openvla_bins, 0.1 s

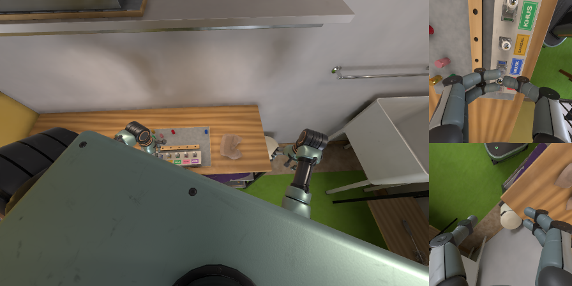R 342 92 735, 0 43 90, -76 -59 28, 80, tips 0 -49 146, 12 48 146, -12 48 146. L -315 55 823, 0 43 90, 12 90 -43, 2, tips 0 12 129, 12 -8 130, -12 -8 130. Base. Head 22 64. Camera 865, 0 -43 -90

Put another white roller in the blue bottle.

128 128 128 128 128 128 162 128 128 128 128 128 128 128 128 128 128 130 131 127 128 129 1 128 128 128 128 128 128 128 128 128 128 128 128 128 128
